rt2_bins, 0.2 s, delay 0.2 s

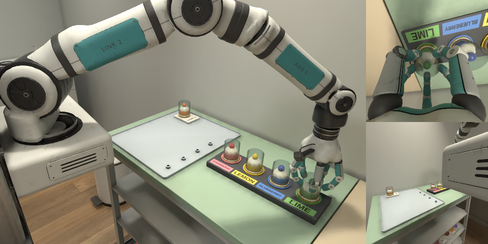R 640 -345 81, 0 0 -100, 85 53 0, 50, tips 0 -31 147, 31 -10 146, 20 27 146, -20 28 146, -32 -10 147. Base. Camera -27 -618 581, 54 71 -45, 80 -60 0

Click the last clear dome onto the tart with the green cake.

0 128 128 125 128 128 128 198 128 128 128 128 128 128 128 128 128 129 129 128 130 127 127 128 128 128
